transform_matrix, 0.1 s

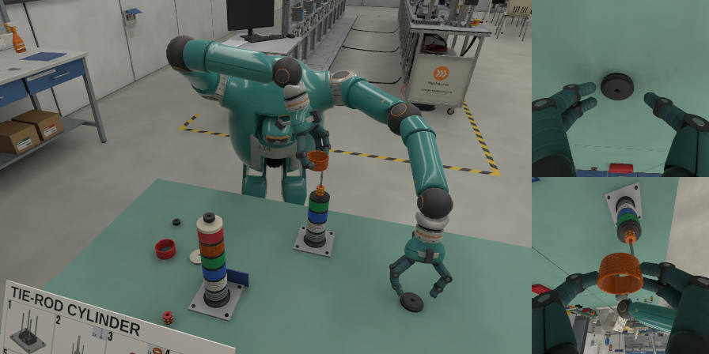R 532 92 291, 21 36 -91, -87 49 0, 49, tips 0 -35 134, 12 31 133, -12 32 134. L 730 336 36, 27 -5 -96, 17 99 0, 64, tips 0 41 141, 12 -40 142, -12 -40 142. Base. Camera 1316 -42 746, -84 0 -54, 0 100 1
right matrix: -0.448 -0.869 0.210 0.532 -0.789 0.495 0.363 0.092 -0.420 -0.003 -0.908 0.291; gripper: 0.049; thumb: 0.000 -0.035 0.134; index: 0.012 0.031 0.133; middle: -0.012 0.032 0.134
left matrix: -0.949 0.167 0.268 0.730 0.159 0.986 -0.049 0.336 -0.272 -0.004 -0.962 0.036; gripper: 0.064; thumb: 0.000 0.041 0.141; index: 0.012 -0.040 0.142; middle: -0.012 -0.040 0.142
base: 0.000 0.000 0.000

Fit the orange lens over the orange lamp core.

right matrix: -0.448 -0.869 0.208 0.516 -0.789 0.494 0.365 0.107 -0.420 0.000 -0.907 0.246; gripper: 0.034; thumb: 0.000 -0.028 0.132; index: 0.012 0.027 0.131; middle: -0.012 0.028 0.133
left matrix: -0.949 0.167 0.268 0.730 0.159 0.986 -0.049 0.336 -0.272 -0.004 -0.962 0.035
